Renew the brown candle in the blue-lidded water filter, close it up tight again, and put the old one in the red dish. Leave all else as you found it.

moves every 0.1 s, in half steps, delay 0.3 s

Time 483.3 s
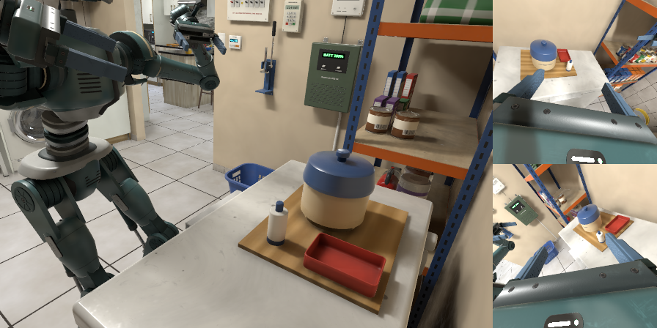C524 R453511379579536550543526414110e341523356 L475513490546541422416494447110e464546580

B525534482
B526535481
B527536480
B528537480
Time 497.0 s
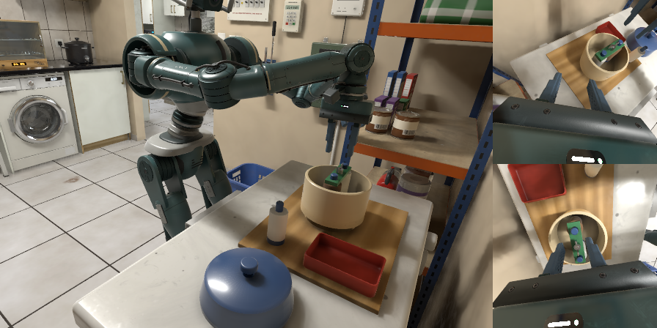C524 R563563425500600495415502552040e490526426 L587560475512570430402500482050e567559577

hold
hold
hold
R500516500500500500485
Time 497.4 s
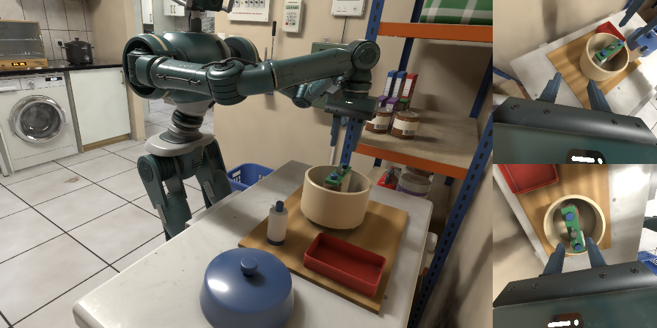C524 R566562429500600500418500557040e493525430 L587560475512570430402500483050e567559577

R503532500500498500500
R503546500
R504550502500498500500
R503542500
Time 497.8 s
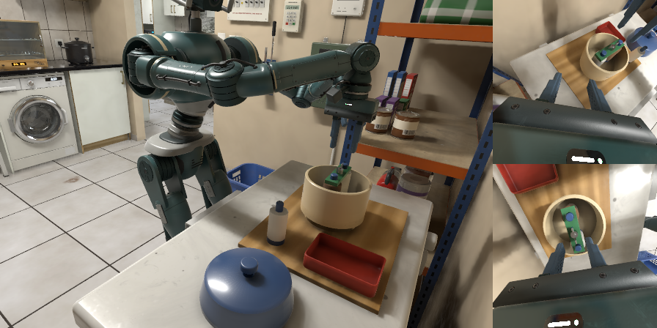C524 R566564429500600500418500557036e493526429 L587560475512570430402500483050e567559577

R501532502
R501528502
R500526500
R500524500
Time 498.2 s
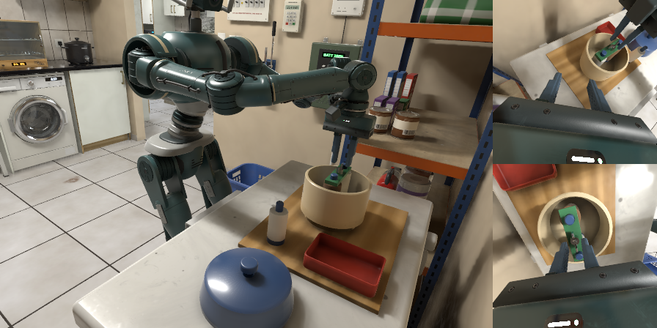C524 R566573430500600500417500555025e492531429 L587560475512570430402500483050e567559577

R500522500
hold
R500506500
R500506500500500500475
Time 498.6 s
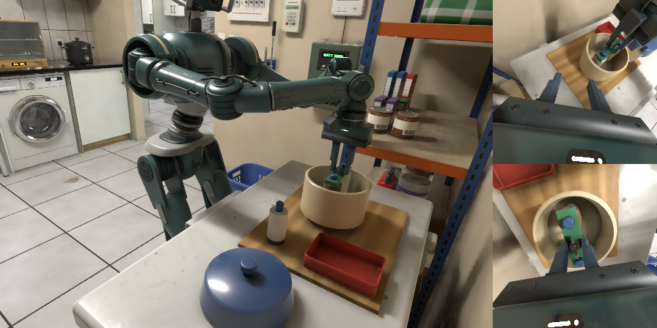C524 R566579430500600500417500556025e492534429 L587560475512570430402500483050e567559577

hold
hold
hold
hold
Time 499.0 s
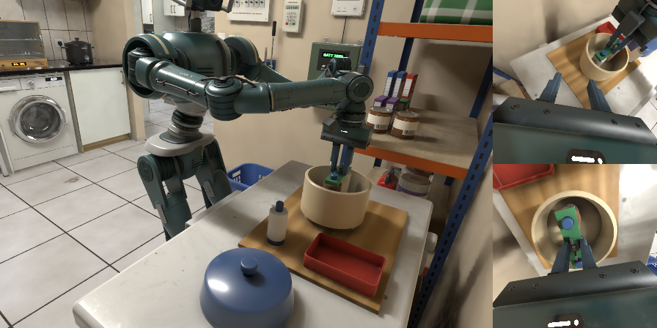C524 R566579430500600500417500556018e492534429 L587560475512570430402500483050e567559577

hold
R500504500
R500500500500492500500
R500500500500456500500
R500500500500416500500
R500500500498400501500
R500500500498396501500
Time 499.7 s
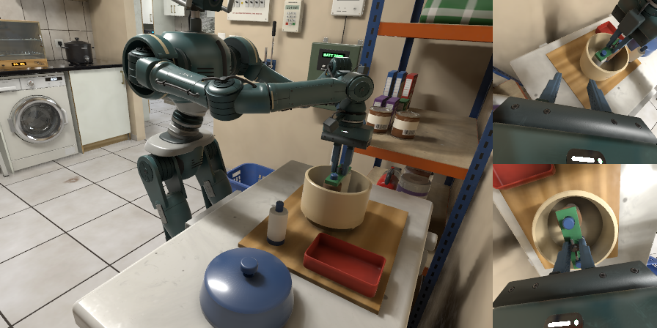C524 R566579430500600500416500554017e492534429 L587560475512570430402500483050e567559577

R500500500500396500500
R500500500500396500500
R500500500500396500500
R500500500500402500500
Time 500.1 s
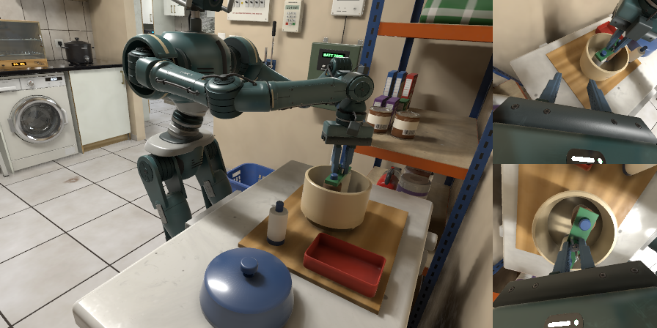C524 R566579430500600500401500488017e492533429 L587560475512570430402500483050e567559577

R500500500500440500500
R500500500500478500500
hold
hold
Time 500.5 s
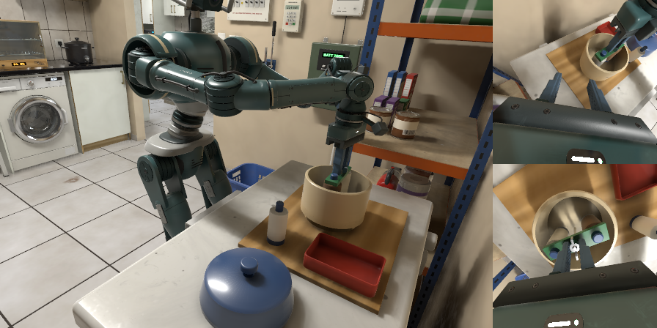C524 R566579430500600500437500422017e491532428 L587560475512570430402500483050e567559577

R500500500500500500510
hold
hold
hold
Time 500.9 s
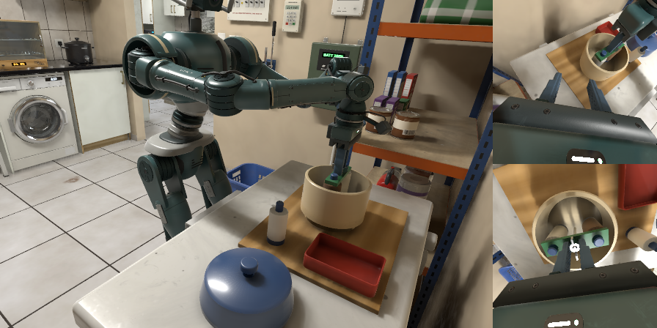C524 R566579430500600500445500417017e491532428 L587560475512570430402500483050e567559577

R500498500
R500486500
R500476497
R498470497
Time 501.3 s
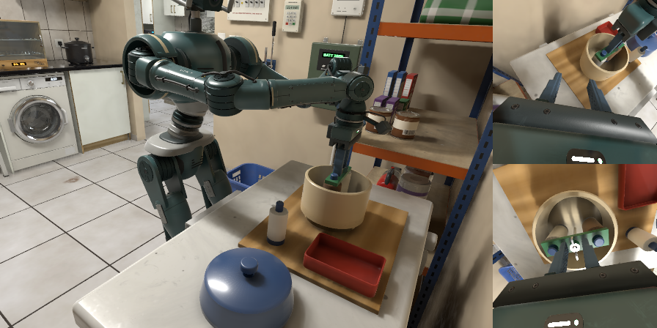C524 R566579430500600500445500417027e491532428 L587560475512570430402500483050e567559577

R493472495
R489482489
R485494484500500500473
R485500484
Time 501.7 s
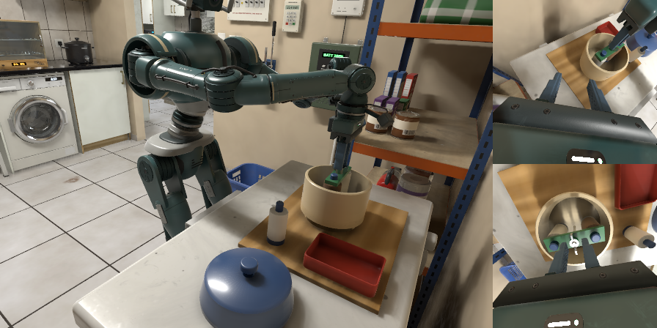C524 R566574429500600500445500417027e491529428 L587560475512570430402500483050e567559577

R487504487
R497512490
R508518491
R525514493
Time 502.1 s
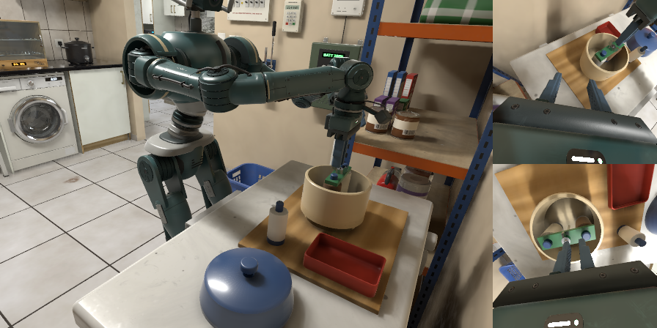C524 R563572426500600500445500417012e489529425 L587560475512570430402500483050e567559577

R536504497
R538498513
R533498532498498501500
R518498545
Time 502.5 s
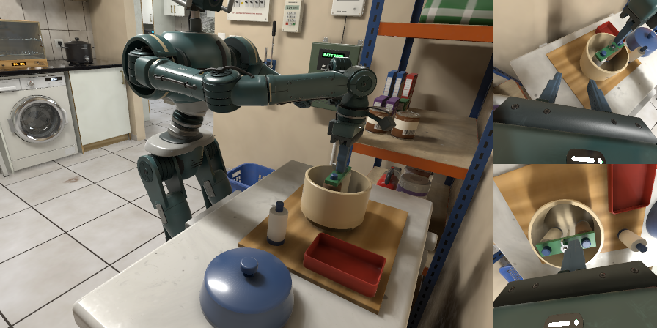C524 R566575424500600501445500417000e490529427 L587560475512571430402500482050e567559577

R497500551500498497500
R470500536500498497500
R454500516e459526448
R453500492501498502500
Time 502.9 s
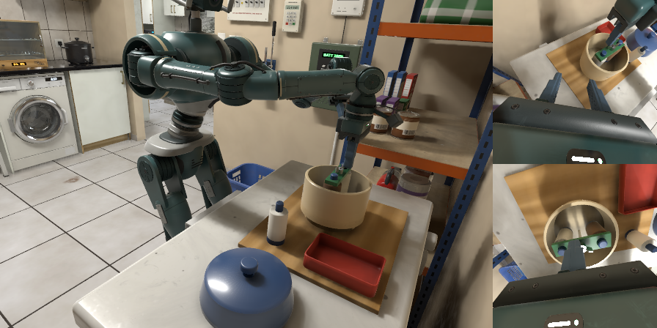C524 R571575431499600500446499416000e497527436 L587560475512570430402500483050e567559577

R462500469
R484500454
R507500448
R533500464500498500500
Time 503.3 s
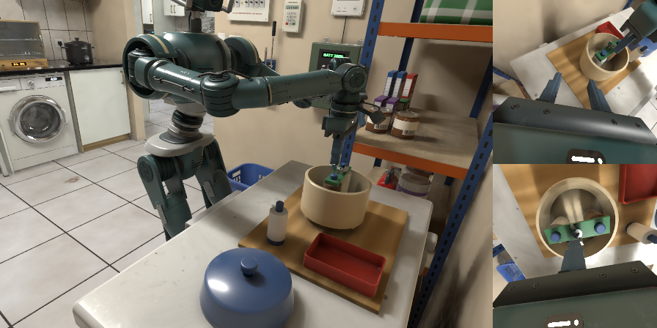C524 R563575433500600500447500415000e489532426 L587560475512570430402500483050e567559577

R548500483
R546498512500498500500
R534498534
R514498547499498498500
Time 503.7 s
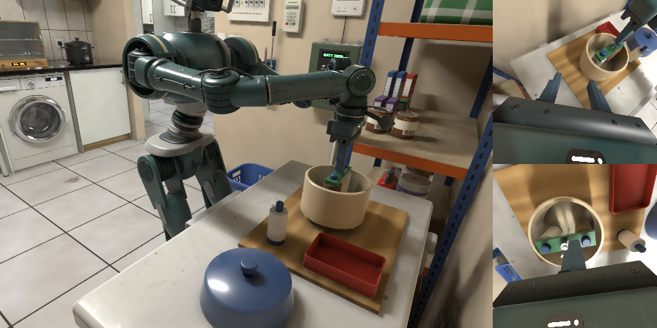C524 R566575425500600501448500415000e490530426 L587560475512570430402500482050e567559577

R491500550
R466500532500498500500
R452500513
R453500486500498500500
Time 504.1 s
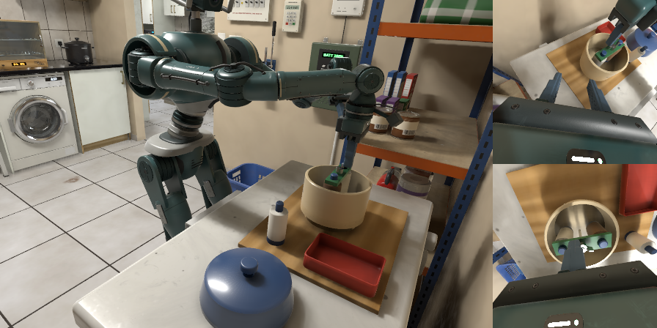C524 R571575432500600500449500414000e497528435 L587560475512570430402500483050e567559577

R467500465
R490500452501498502500
R514500450
R536498469
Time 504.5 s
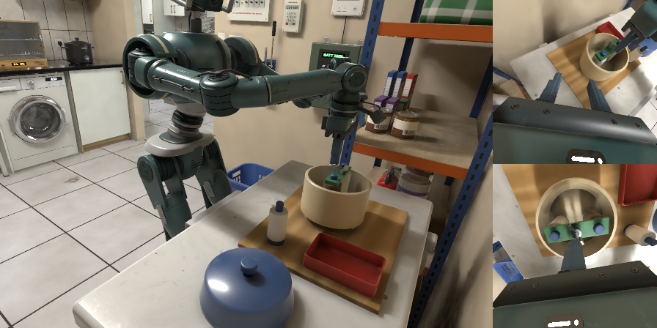C524 R563574432501600500451500413000e489531425 L587560475512570430402500483050e567559577

R547498488
R544500516499498498500
R531500539
R510500548499498498500
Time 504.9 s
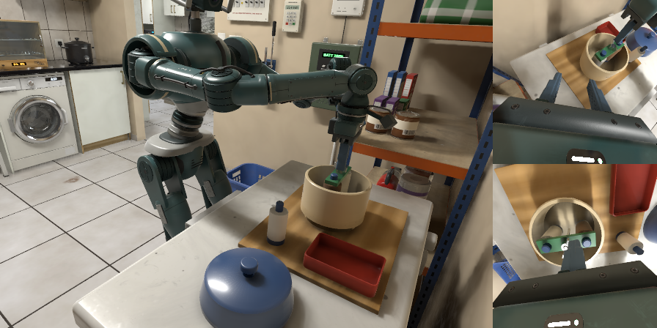C524 R566574424500600501451500413000e491529427 L587560475512570430402500482050e567559577

R486500547500498500500
R463500527500498500500
R451500508
R455500482501498502500
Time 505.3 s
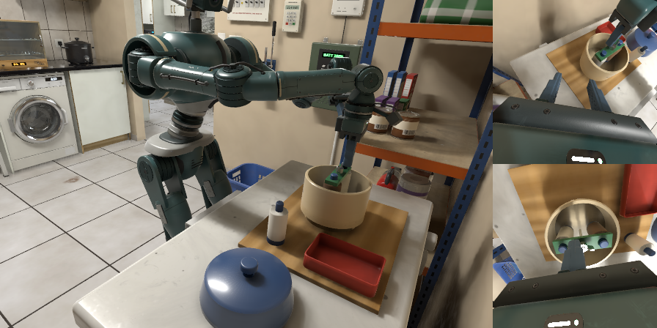C524 R571574432500600500452500412000e496528435 L587560475512570430402500483050e567559577

R471500460
R494500451
R520500454500498500500
R541498475
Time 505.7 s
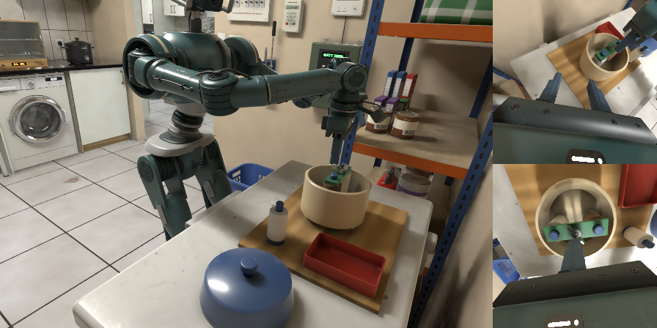C524 R562574432500600500454500411000e489531425 L587560475512570430402500483050e567559577

R549498492
R540500522
R523500543499498498500
R501500550
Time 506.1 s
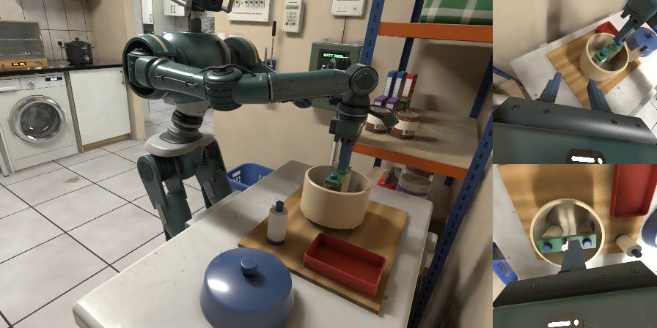C524 R567574425500600501455501411000e491529428 L587560475512570430402500482050e567559577

R479500545500498500500
R459500522
R451500506503498500500
R457500481501498502500
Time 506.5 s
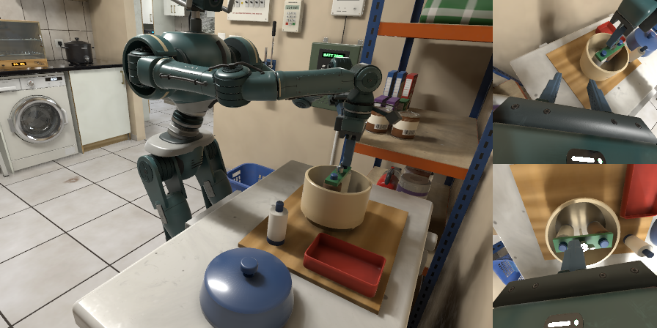C524 R570574433500600500456500410000e496528434 L587560475512570430402500483050e567559577

R477498457501498502500
R503500449
R525500455
R535500477498498501500
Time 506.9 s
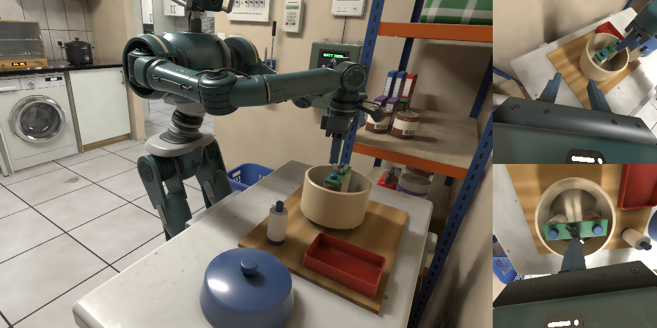C524 R562574432500600500457500409000e488531424 L587560475512570430402500483050e567559577

R536498494
R521488501
R502480503499500498532
R491482512
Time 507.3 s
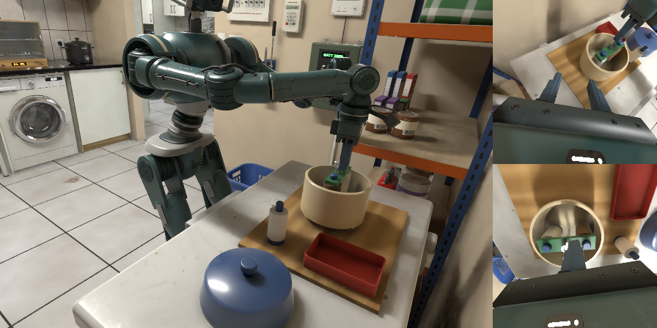C524 R567574424499600500458500409000e492528428 L587560475512571430402500482050e567559577

R490488523
R491494525
R492498519
hold
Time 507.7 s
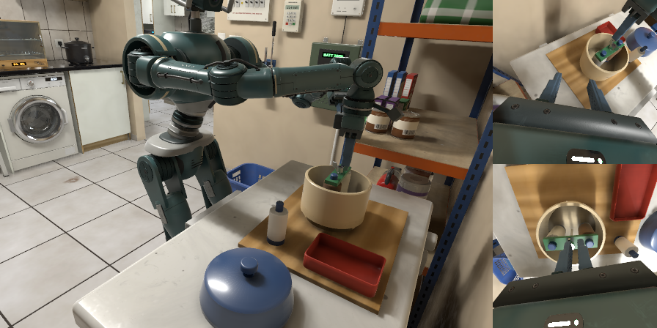C524 R568571426500600500458500409016e494526431 L587560475512570430402500483050e567559577

hold
hold
hold
R498500501
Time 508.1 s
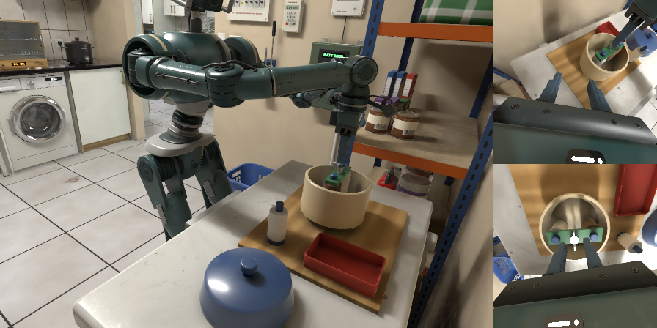C524 R566570429500600500458500409032e492527429 L587560475512570430402500483050e567559577

hold
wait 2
R502508499500506500497
R502516499500512500500
R500524500500518500500
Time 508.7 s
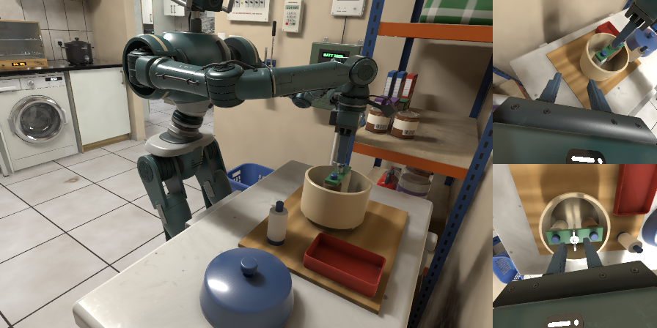C524 R566570430500600500458500409032e492527428 L587560475512570430402500483050e567559577

R500528500500520500500
R500524500500518500500
R500516500500514500500
R500508500
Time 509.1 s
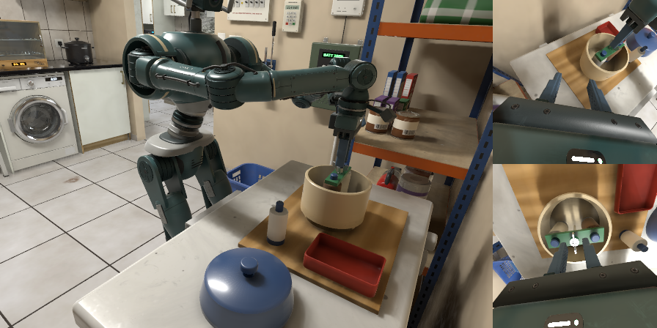C524 R566573429500600500451500413029e492528428 L587560475512570430402500483050e567559577

hold
hold
R500500500500500500471
hold
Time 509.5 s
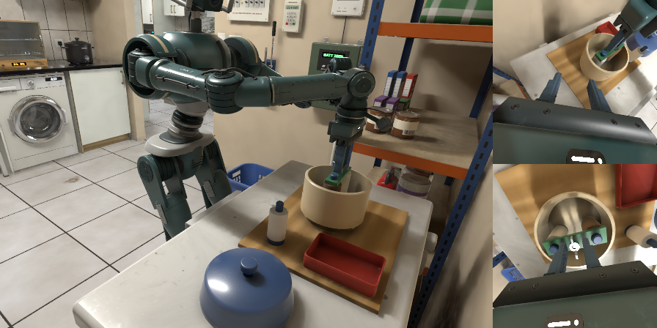C524 R566577429500600500442500418029e492530428 L587560475512570430402500483050e567559577

hold
hold
hold
hold
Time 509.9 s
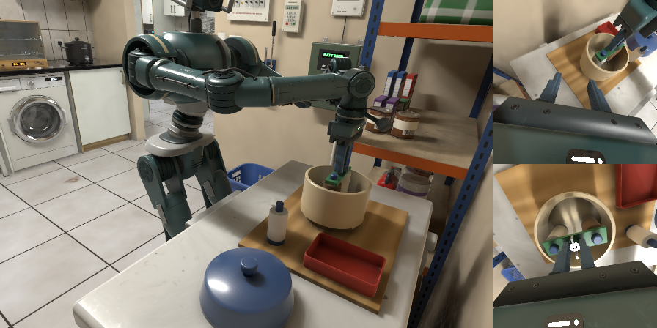C524 R566577429500600500442500418017e492531428 L587560475512570430402500483050e567559577

R500496500
R500492500
R500490500
hold
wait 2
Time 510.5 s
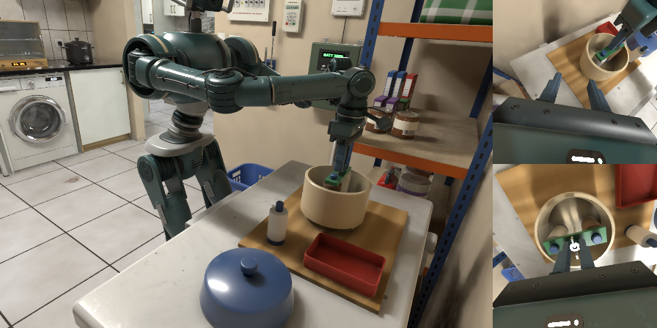C524 R566576429500600500442500418017e492530428 L587560475512570430402500483050e567559577

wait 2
R500480500
R496462501500498500500
R472458500500494500500e477494475
R443468496500488500500e455506449
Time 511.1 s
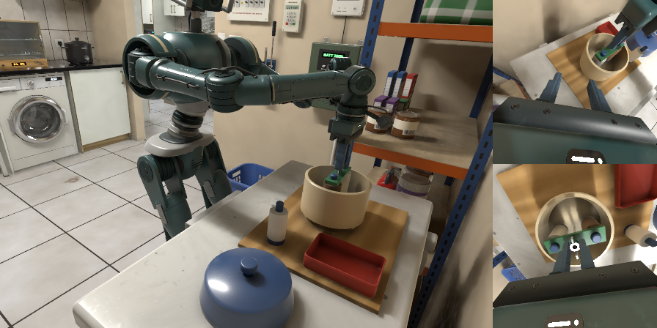C524 R566576429500600500442500418017e492530428 L587560475512570430402500483050e567559577

R418490493500482500500e430508431
R404510494501478502500e412510427
R398520497501476502500
R395522496501474502500 L500500497
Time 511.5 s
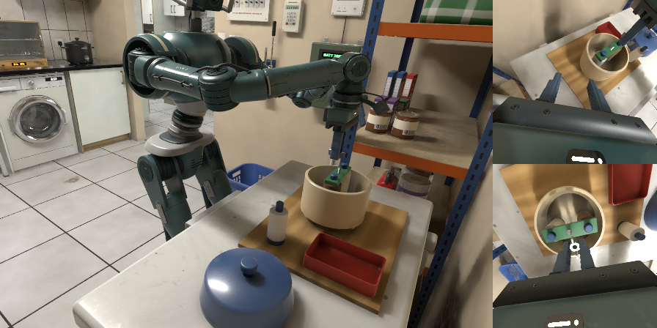C524 R560568429500600499447500415017e487528423 L587560475512570430402500483050e567559577

R395522496501474502500 L495502484502506499500
R397524495502476503500 L488504466502516499500
R402536496501478502500 L482508445500524500500
R413552497501480502500 L477510432500530500500
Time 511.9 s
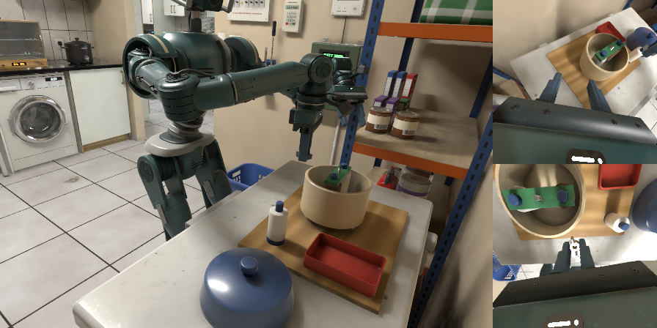C524 R539571428501600499462500407017e468532408 L587560475512570430402500483050e567559577

R435574498501484502500 L473512427500534500500
R460592498501490502500 L471512428500536500500
R482600499 L471514434500536500500
R494602499 L470512437499536498500
